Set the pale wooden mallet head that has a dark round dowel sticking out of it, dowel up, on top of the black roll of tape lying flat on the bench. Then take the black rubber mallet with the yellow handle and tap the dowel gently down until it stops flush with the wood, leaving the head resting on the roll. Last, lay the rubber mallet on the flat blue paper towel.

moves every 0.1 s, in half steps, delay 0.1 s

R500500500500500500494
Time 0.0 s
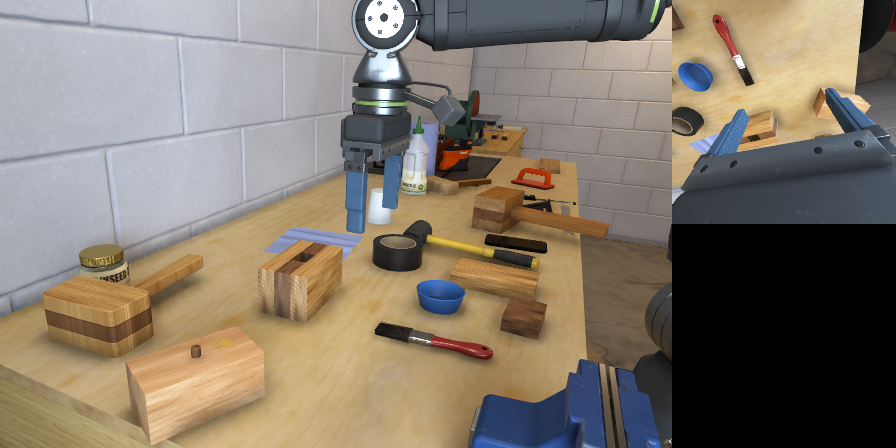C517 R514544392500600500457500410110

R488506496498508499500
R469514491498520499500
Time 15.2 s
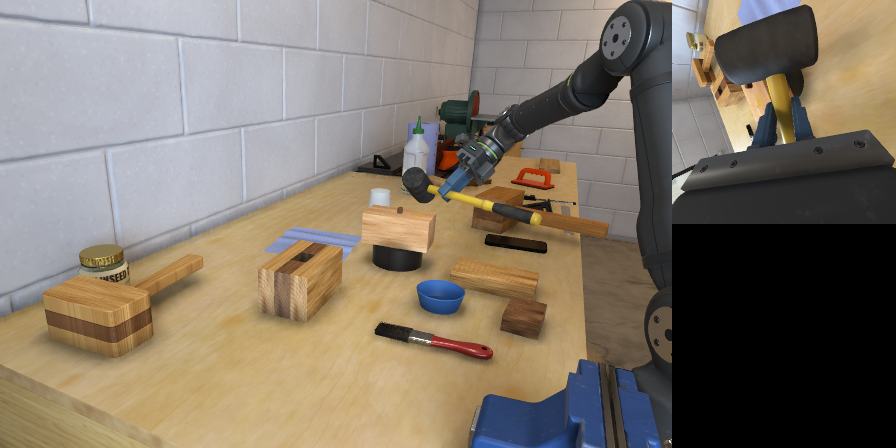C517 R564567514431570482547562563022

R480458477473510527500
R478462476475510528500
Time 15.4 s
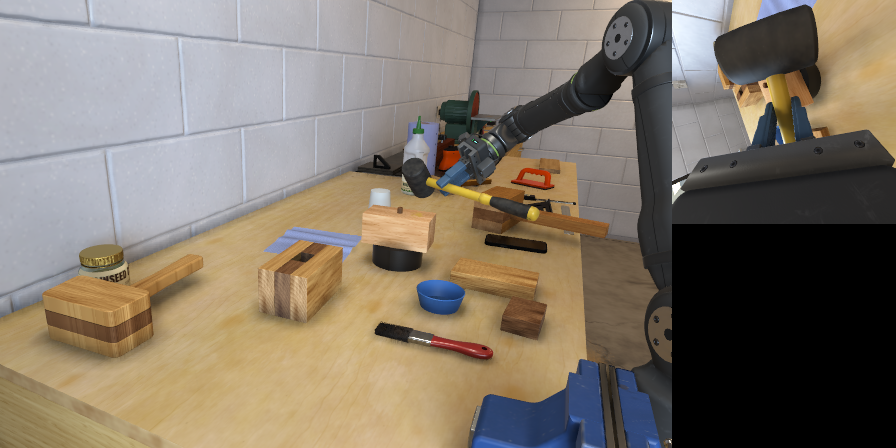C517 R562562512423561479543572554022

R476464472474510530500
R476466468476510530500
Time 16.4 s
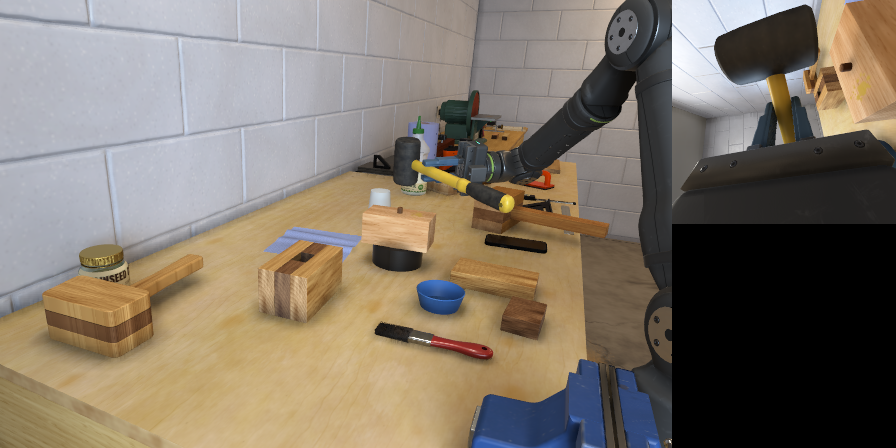C517 R548548495402501480499599512022

R482500473498500504500
hold
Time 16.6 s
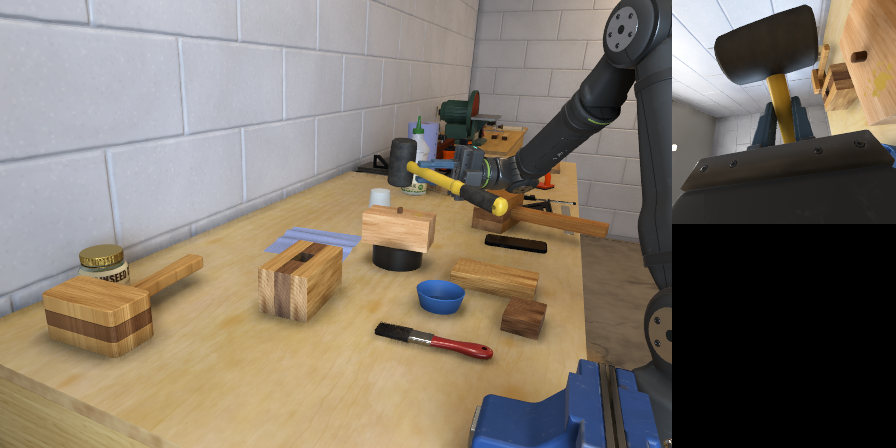C517 R544549490402496482495599509022

hold
hold
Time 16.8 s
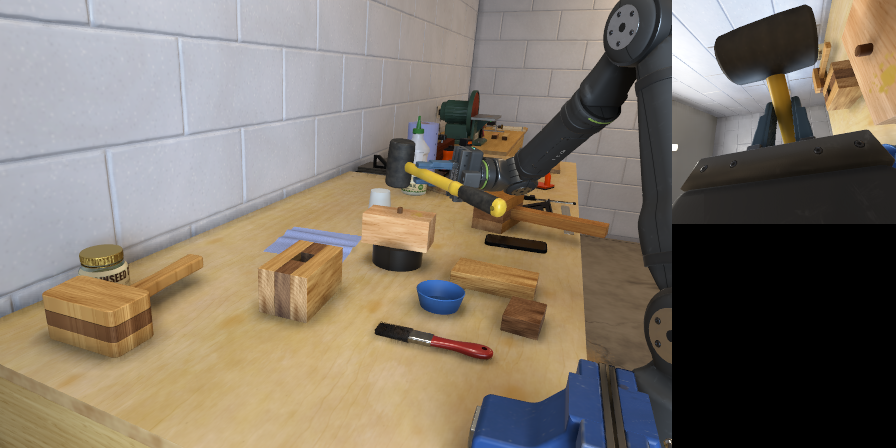C517 R543548489402496482495599509022

R492444525514500512500
R488420539522500515500
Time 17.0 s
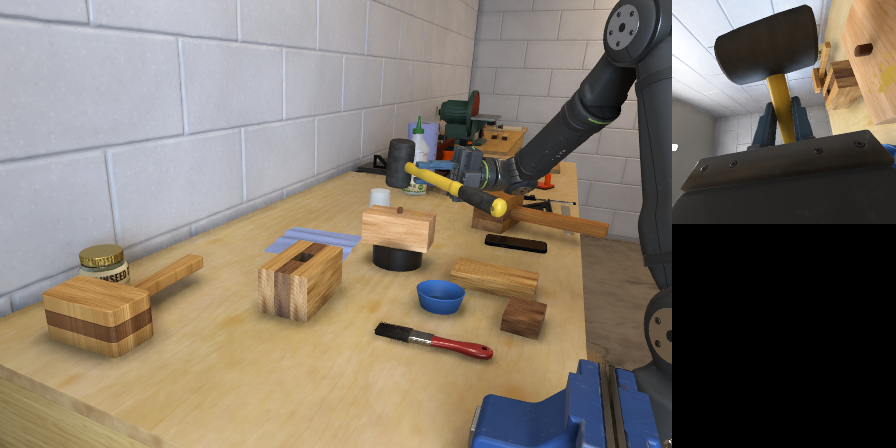C517 R543548489402496482494599509022

R504550484488500492500
R522678428454500471500
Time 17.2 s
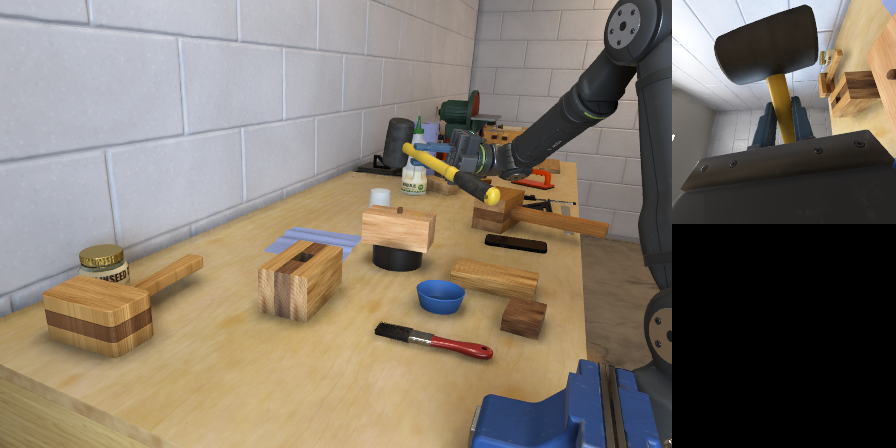C517 R542540493402493481490598517022

R505540480489500495500
R483362552537500525500
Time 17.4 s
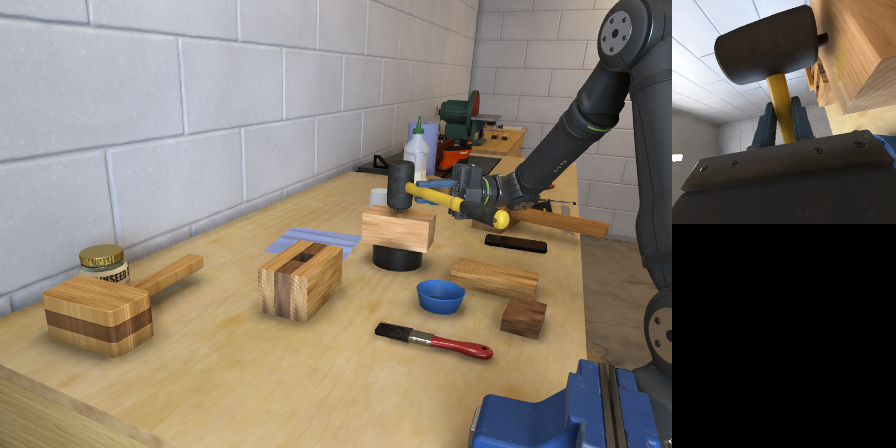C517 R545560485402499482499600500024

R496462512509500504500
R519636443464500478500
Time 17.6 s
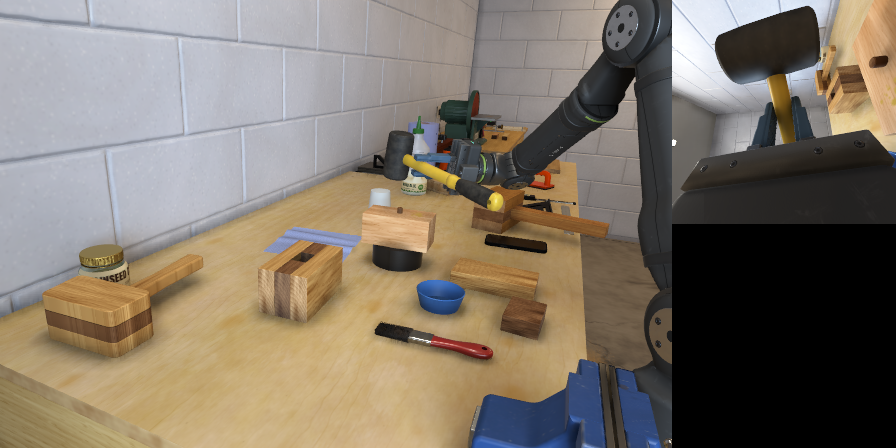C517 R542542492402494481491598515023

R505536485490500497500
R481360556538500523500
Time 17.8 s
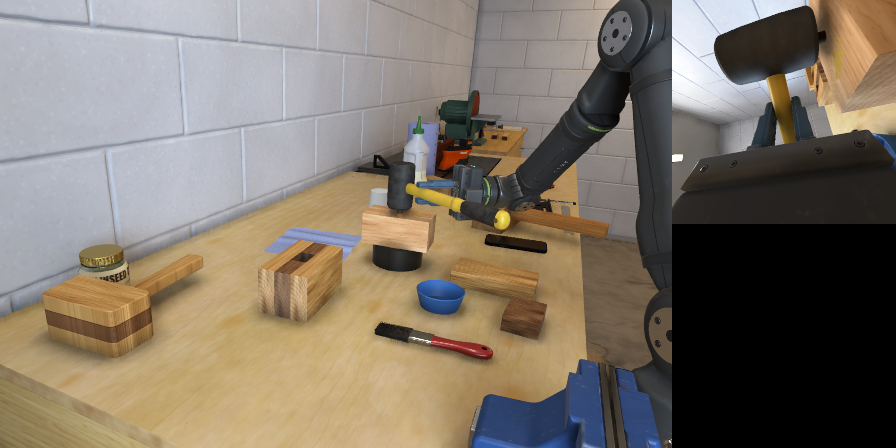C517 R544556487402496482495600503023

R496464509509500500500
R519638440464500478500
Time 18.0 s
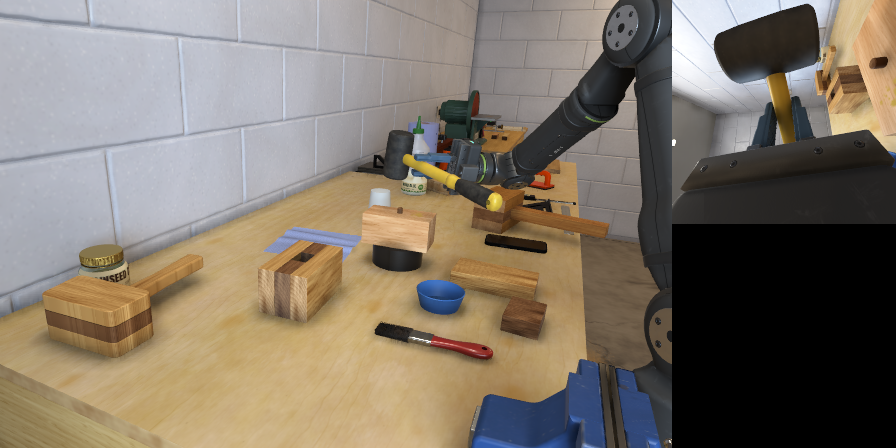C517 R542542492402494481491598515023

R506540483490500497500
R482364554537500525500
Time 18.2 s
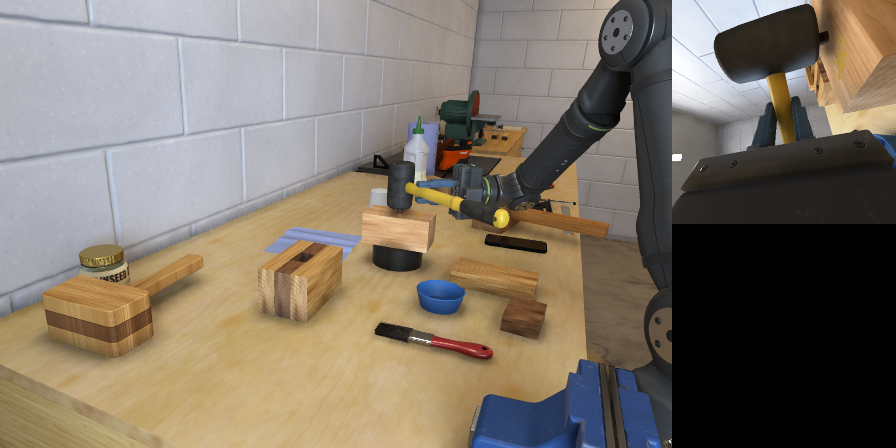C517 R545560484402499482499600500024

R494458513510500503500
R518634442464500478500
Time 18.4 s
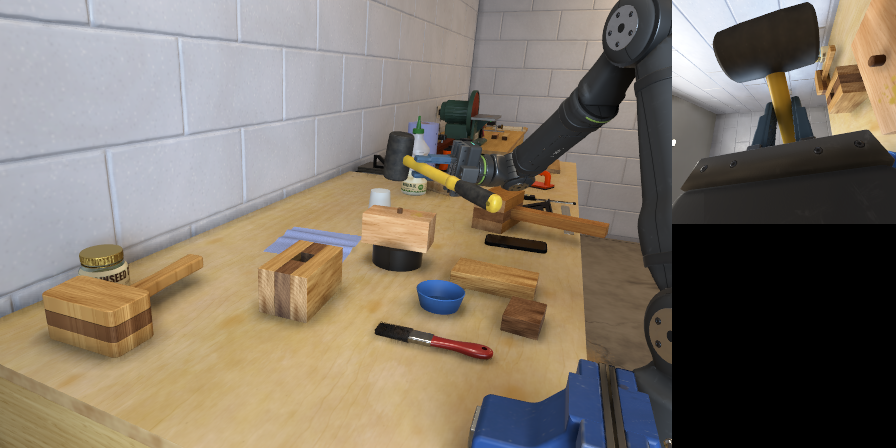C517 R542543492402494481491598515023

R506538483490500497500
R482366554537500525500
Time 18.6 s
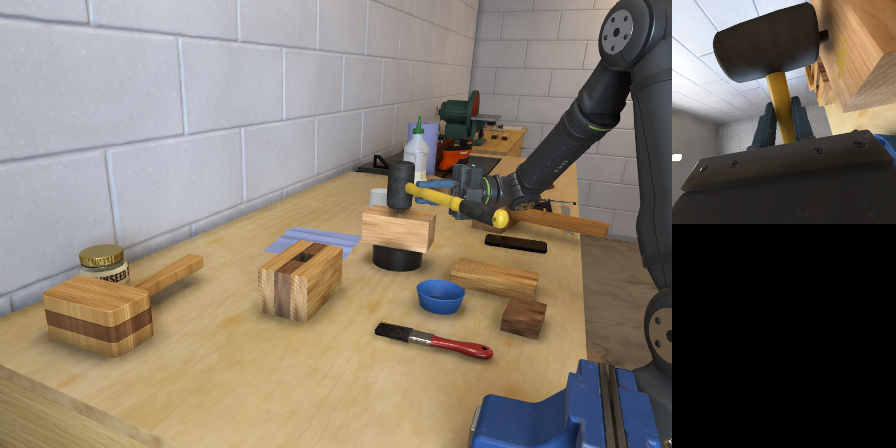C517 R545560484402499482499600500024

R496460513510500503500
R519634443464500478500
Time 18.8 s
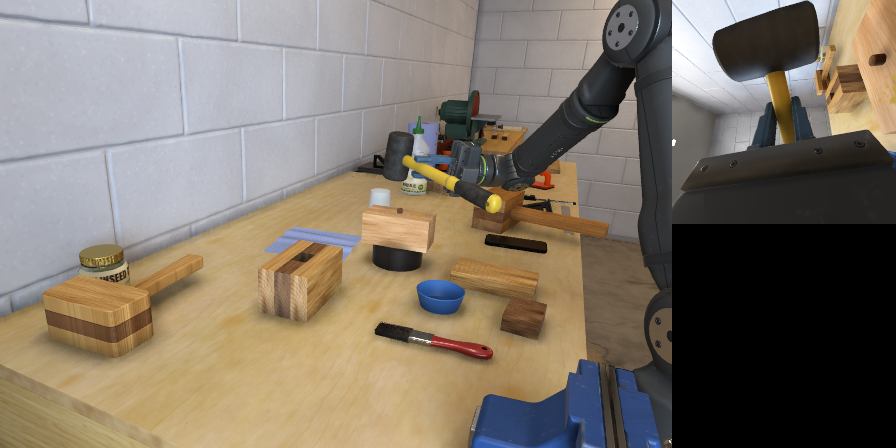C517 R542543492402494481491598515023

R506540483488500496500
R482364554537498525500
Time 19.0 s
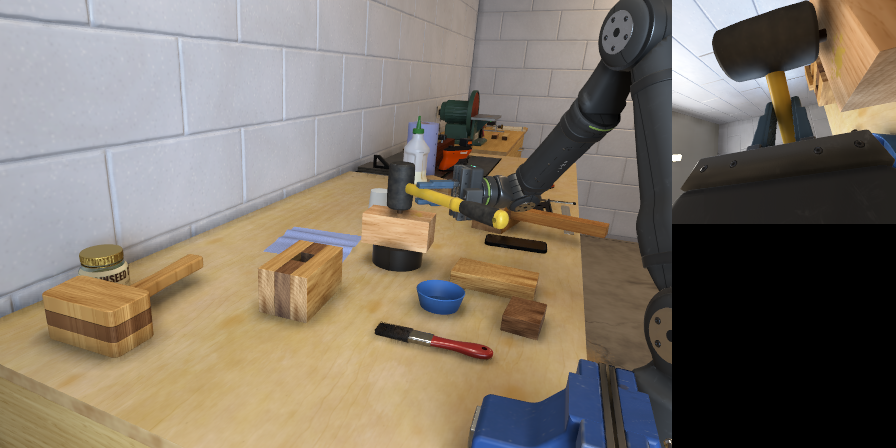C517 R545560484402499482499600500024

R495462511510498503500
R519634440464502478500
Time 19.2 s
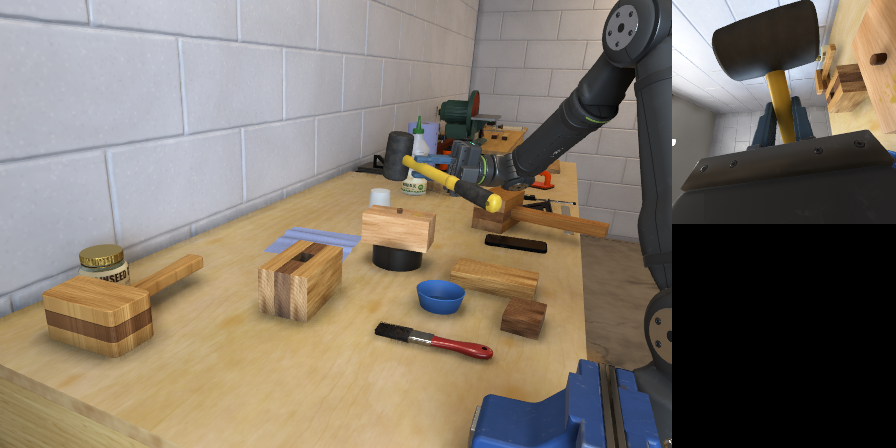C517 R542543491402494481491598515023

R506536483490502497500
R482364554537500525500
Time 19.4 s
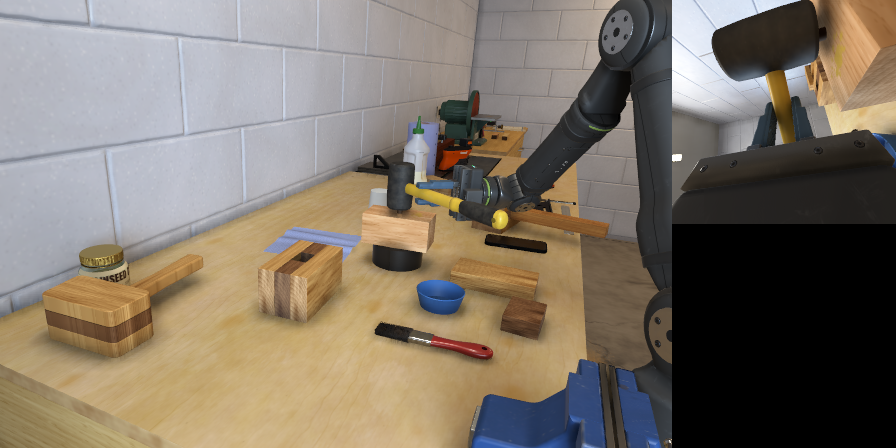C517 R545560484402499483499600499024

R496462513510498503500
R518630442467500477500
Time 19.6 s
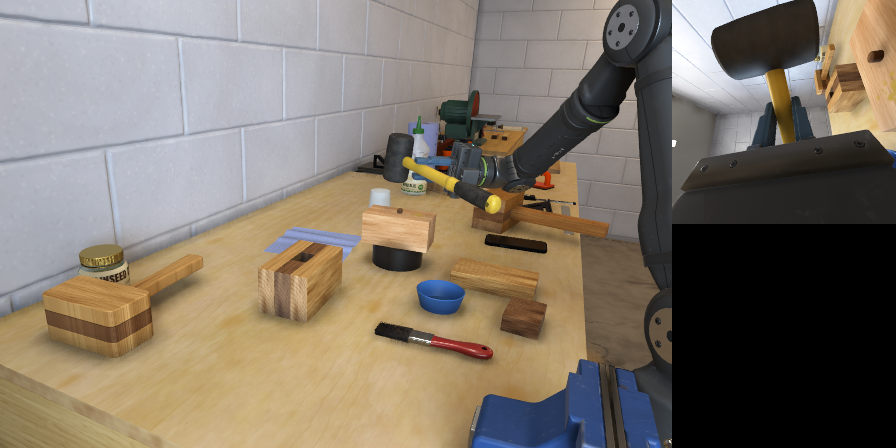C517 R542543491402494481491599515023

R505534485490502497500
R481362556539500526500
